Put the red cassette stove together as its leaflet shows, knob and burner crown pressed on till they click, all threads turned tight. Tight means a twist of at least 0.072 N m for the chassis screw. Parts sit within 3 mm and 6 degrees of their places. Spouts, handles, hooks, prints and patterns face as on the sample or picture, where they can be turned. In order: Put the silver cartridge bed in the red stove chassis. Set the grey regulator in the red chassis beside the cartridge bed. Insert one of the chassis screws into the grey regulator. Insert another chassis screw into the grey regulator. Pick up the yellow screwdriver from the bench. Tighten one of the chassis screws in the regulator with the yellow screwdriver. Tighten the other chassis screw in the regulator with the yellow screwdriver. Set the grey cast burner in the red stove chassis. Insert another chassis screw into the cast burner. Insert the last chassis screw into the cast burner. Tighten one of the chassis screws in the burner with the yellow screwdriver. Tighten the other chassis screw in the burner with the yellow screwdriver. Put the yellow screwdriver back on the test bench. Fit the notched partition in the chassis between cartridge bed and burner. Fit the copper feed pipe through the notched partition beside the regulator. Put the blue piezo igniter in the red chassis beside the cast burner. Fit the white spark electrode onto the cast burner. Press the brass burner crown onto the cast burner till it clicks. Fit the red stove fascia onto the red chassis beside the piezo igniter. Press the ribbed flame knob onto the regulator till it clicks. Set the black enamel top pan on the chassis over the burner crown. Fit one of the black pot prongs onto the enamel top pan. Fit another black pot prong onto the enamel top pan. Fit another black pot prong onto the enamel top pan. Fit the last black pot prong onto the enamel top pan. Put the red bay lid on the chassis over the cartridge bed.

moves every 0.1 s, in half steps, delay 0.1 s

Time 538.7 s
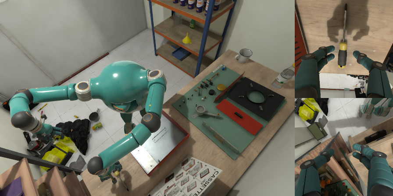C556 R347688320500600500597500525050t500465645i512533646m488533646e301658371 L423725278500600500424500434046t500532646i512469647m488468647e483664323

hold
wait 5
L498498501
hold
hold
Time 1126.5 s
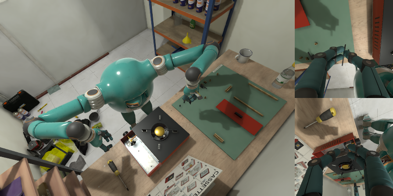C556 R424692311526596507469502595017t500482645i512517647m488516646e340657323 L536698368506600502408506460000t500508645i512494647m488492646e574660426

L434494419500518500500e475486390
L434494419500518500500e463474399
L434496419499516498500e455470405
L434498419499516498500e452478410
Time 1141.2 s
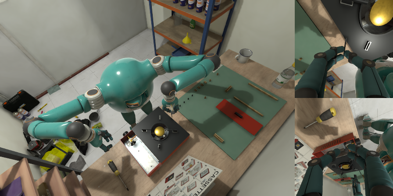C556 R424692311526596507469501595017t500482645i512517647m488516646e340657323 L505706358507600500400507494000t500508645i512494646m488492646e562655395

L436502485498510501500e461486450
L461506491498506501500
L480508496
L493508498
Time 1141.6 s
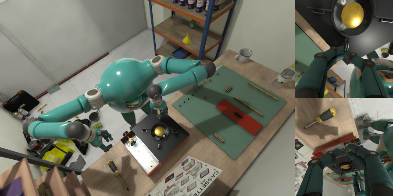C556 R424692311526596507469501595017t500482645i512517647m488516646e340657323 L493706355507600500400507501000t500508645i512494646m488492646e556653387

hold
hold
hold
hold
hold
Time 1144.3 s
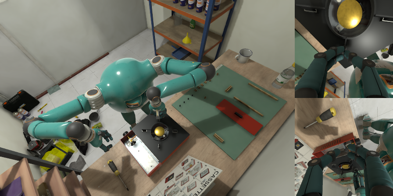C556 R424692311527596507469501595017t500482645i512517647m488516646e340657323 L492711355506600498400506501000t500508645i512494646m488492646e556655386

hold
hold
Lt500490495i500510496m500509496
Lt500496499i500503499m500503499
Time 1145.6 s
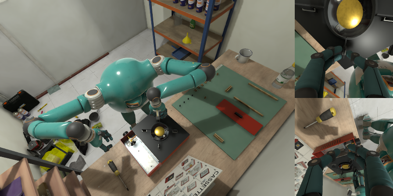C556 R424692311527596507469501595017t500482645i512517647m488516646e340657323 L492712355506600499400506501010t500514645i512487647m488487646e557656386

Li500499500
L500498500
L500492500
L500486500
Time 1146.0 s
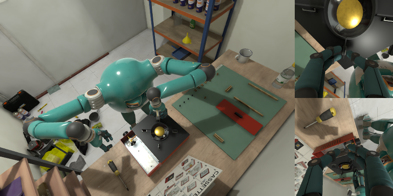C556 R424692311527596507469501595017t500482645i512517647m488516646e340657323 L492711355506600499400506501011t500515645i512486647m488486646e557655386

L500480500
L500476500
L500482500
hold
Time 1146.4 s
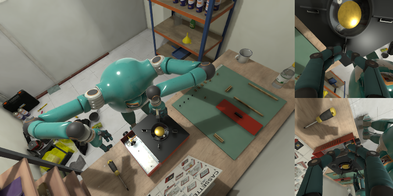C556 R424692311527596507469502595017t500482645i512517647m488516646e340657323 L492707355506600498400506501011t500515645i512486647m488486646e556653386

hold
hold
hold
L508496499500498500500t500502500i500499500m500498500
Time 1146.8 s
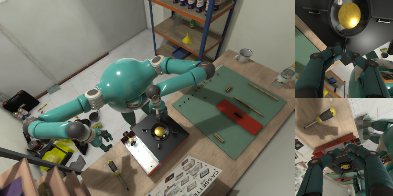C556 R424692311527596507469501595017t500482645i512517647m488516646e340657323 L492707355506600498400506501011t500515645i512486647m488486646e556653386

L521490501500496500500t500507500i500493500m500493500
L545488502500492500500t500507500m500493500
L568488503501490502500
L587492503501486502500e546508571
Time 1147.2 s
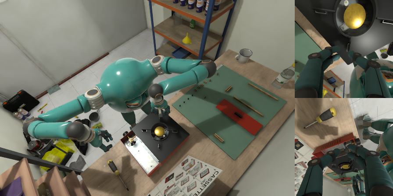C556 R424692311527596507469502595017t500482645i512517647m488516646e340657323 L499705355506600499400506496023t500521645i512481647m488481646e562654394

L597496502501484502500e544510576
L602498503500484500500e540514577
L602502503500484500500e532514574
L602504503500484500500
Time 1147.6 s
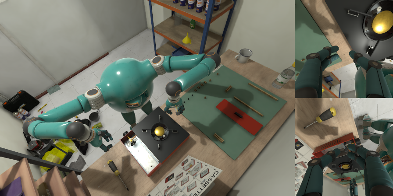C556 R424692311527596507469501595017t500482645i512517647m488516646e340657323 L520704356505600500401505485025t500522645i512479647m488479647e570657411

L602506503500484500500
L602508503500484500500
L602510503501486502500
L602512503500486500500
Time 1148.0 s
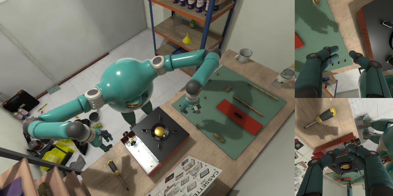C556 R424692311527596507469502595017t500482645i512517647m488516646e340657323 L543705357503600500404503473025t500522645i512479647m488479647e574661423

L600516503500484500500
L600518503500484500500
L602520503498484501500e502504527
L602522503498484501500
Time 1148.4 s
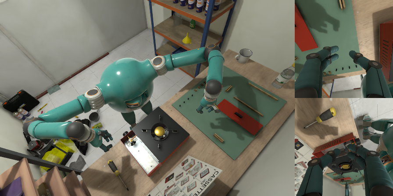C556 R424692311527596507469502595017t500482645i512517647m488516646e340657323 L565709357502600501408502462026t500522645i512479647m488479647e575663430

L602522503500484500500
L602526503500484500500
L600528503498484501500
L600530503500484500500
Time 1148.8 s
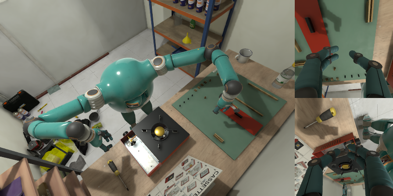C556 R424692311527596507469502595017t500482645i512517647m488516646e340657323 L585713358501600501412501452026t500522645i512479647m488479647e576665431

L600532503500484500500
L593532501499486498500
L580530501499488498500
L558520502497492499500
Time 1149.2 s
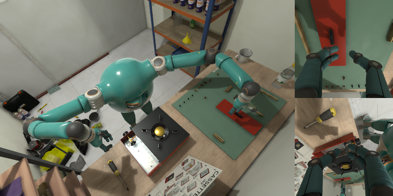C556 R424692311527596507469502595017t500482645i512517647m488516646e340657323 L609721359500600501419500441026t500522645i512479647m488479647e577670425

L534512502497494499500
L515504499
hold
hold
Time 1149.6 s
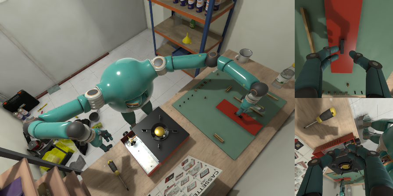C556 R424692311527596507469502595017t500482645i512517647m488516646e340657323 L615723359500600499422500438026t500522645i512479647m488479647e577671423

hold
hold
L504512501
L507526502500498500500
L505538503
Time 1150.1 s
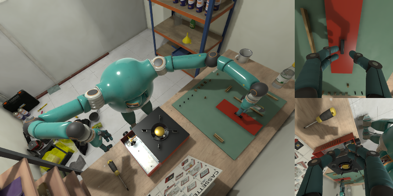C556 R424692311527596507469502595017t500482645i512517647m488516646e340657323 L616724359500600499422500438026t500522645i512479647m488479647e577672423

L503540501
L500530500
L500518500
hold
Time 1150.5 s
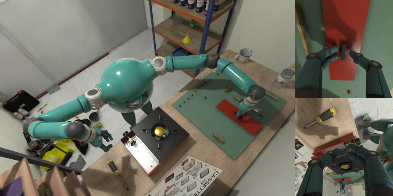C556 R424692311527596507469501595017t500482645i512517647m488516646e340657323 L617732359500600500422500437026t500522645i512479647m488479647e577675423

hold
hold
Lt500495500i500505500m500505500
hold
Lt500495500i500505500m500505500
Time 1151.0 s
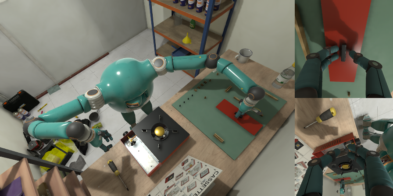C556 R424692311527596507469502595017t500482645i512517647m488516646e340657323 L617733359500600499422500437021t500520645i512481647m488481647e577675423

Lt500495500i500506500m500505500
Lt500495500i500506500m500505500
Lt500495500i500506500m500505500
Lt500498500i500501500m500505500
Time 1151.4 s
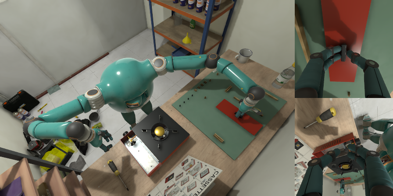C556 R424692311527596507469501595017t500482645i512517647m488516646e340657323 L617733359500600499422500437010t500514646i512487647m488487647e577675423

Lt500494498i500505498m500504499
Lt500483491i500514493m500513494
Lt500473484i500522489m500521489
Lt500471482i500524488m500523488
hold
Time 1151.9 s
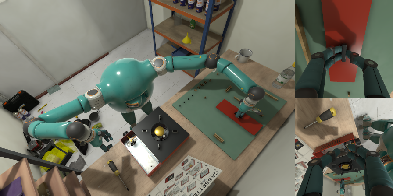C556 R424692311527596507469501595017t500482645i512517647m488516646e340657323 L617733359500600500422500437006t500512645i512489646m488489646e577675423

Li500524488
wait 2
L500498500
L500494500
L500488500
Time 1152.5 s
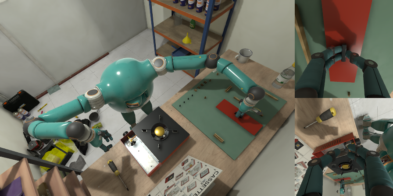C556 R424692311527596507469501595017t500482645i512517647m488516646e340657323 L617733359500600500422500437005t500511644i512489646m488489646e577675423

L500484500
L500480500
L498476501
L491480499e499486503
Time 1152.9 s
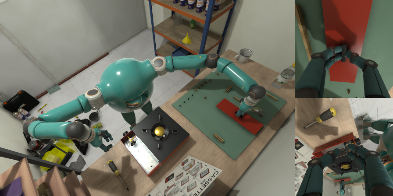C556 R424692311527596507469501595017t500482645i512517647m488516646e340657323 L617729359500600500422500437005t500511644i512489646m488489646e577673423

L480486496e499486504
L460482492e499486515
L440474490
L427470488
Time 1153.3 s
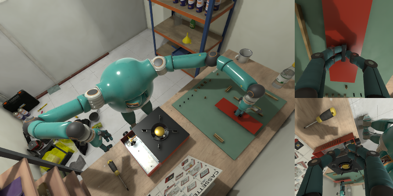C556 R424692311527596507469501595017t500482645i512517647m488516646e340656323 L610725358500600499422500437005t500511644i512489646m488489646e577670426

L418466487500498500500
L410464483
L407464480
L400464478503500501500
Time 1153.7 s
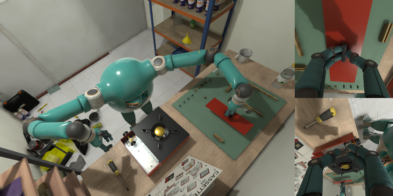C556 R424692311526596507469501595017t500482645i512517647m488516646e340657323 L592718355501600499423500437005t500511644i512489646m488489646e576667428

L395464475
L395466475502500499500e492482469
L395468473e490480463
L395470473e488480456
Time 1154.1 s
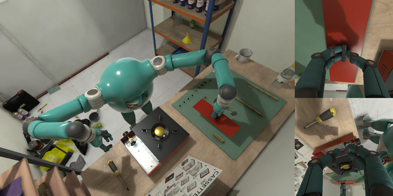C556 R424692311526596507469501595017t500482645i512517647m488516646e340657323 L569710350502600500423502437005t500511644i512489646m488489646e575663422

L396474471500498500500t500473484m500523487
L398476470
L397478468
L397480466
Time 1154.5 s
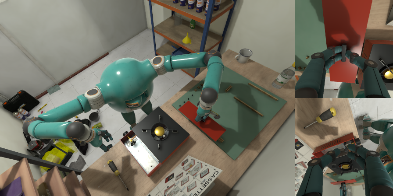C556 R424692311526596507469501595017t500482645i512517647m488516646e340657323 L546705343502600500423502436005t500511644i512489646m488489646e571660409

L398482464502500499500
L398484464e459482427
L400486463e454480429
L399488461e447482429
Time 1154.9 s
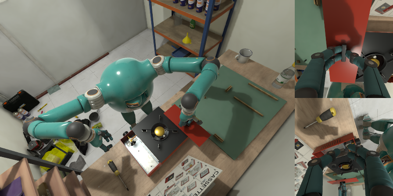C556 R424692311526596507469501595017t500482645i512517647m488516646e340657323 L523701335503600501423503436005t500511644i512489646m488489646e562657393

L399492461500498500500
L400496459
L400496457
L402498456500500500500
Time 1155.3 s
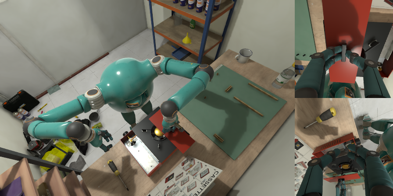C556 R424692311526596507469501595017t500482645i512517647m488516646e340657323 L501700327503600502424503435005t500511644i512489646m488489646e548654377

L404502456
L400502452
L400506452
L405510453500500500500
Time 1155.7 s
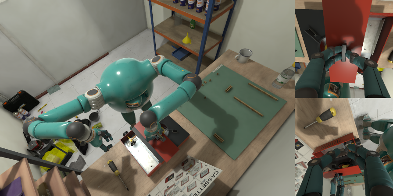C556 R424692311526596507469501595017t500482645i512517647m488516646e340657323 L479700316503600503424504435005t500511644i512489646m488489646e528654364

L409516454
L426528461
L449542472
L474542485
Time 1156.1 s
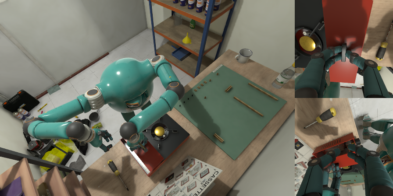C556 R424692311526596507469501595017t500482645i512517647m488516646e340657323 L462704308503600503424505435005t500511644i512489646m488489646e513656358

L490534495
L497518499
L500506500
hold
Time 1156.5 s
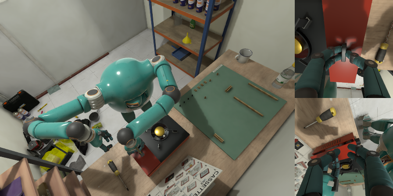C556 R424692311526596507469501595017t500482645i512517647m488516646e340657323 L459711306503600503424504435005t500511644i512489646m488489646e510660356

hold
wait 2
L500498500499498498500
hold
L500500500500500500500
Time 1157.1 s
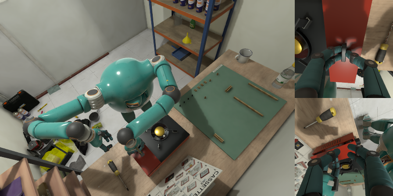C556 R424692311527596507469501595017t500482645i512517647m488516646e340657323 L459711306504600503424504435005t500511644i512489646m488489646e510660357

hold
hold
L498504501
L498508501497500499500
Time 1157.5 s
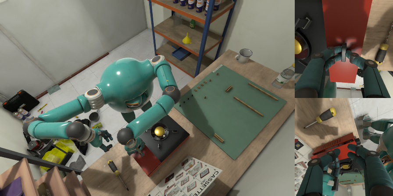C556 R424692311527596507469501595017t500482645i512517647m488516646e340657323 L459712306503600503424504435005t500511644i512489646m488489646e510660356

L498512501
L500510500497500499500
L500506500497500499500
hold
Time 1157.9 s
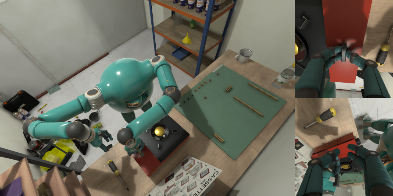C556 R424692311527596507469501595017t500482645i512517647m488516646e340657323 L458714306504600501424504435005t500511644i512489646m488489646e510661356

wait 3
L500502500
L500504500501500502500
L500508500
L500510500
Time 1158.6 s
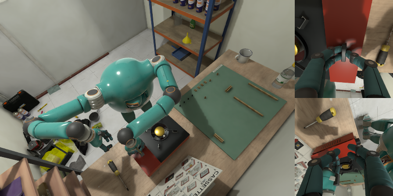C556 R424692311527596507469501595017t500482645i512517647m488516646e340657323 L458715306504600501424503435005t500511644i512489646m488489646e511662356

L498512501
L498510501
hold
hold
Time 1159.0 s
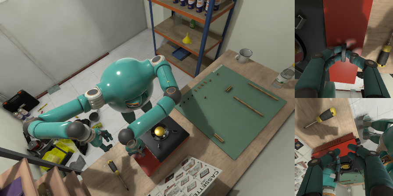C556 R424692311527596507469502595017t500482645i512517647m488516646e340657323 L459717306504600501424503435005t500511644i512488646m488488646e511662356

hold
Lt500474485m500525487
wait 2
L497502499
L497498499500498500500
hold
L497500497
L497502497
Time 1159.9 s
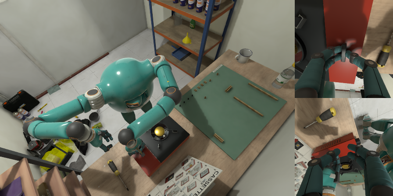C556 R424692311526596507469502595017t500482645i512517647m488516646e340657323 L459716306504600501425503434005t500511644i512489646m488488646e511662356

hold
L497504497
L497506497
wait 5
L497504499t500487494i500513494m500513494
L499502498t500499500i500501500m500501500
L499500498t500501500i500499500m500499500
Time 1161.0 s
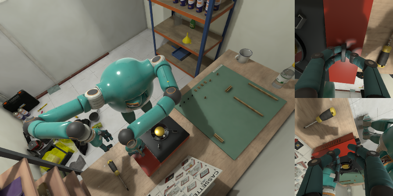C556 R424692311526596507469502595017t500482645i512517647m488516646e340657323 L459717306504600501425503434006t500511644i512488647m488488646e511662356

Lt500503500i500498500m500498500e499492503
L500494500t500504499i500497499m500497499
L500486500t500508500i500493499m500494499
L500478500t500507501i500494500m500494500
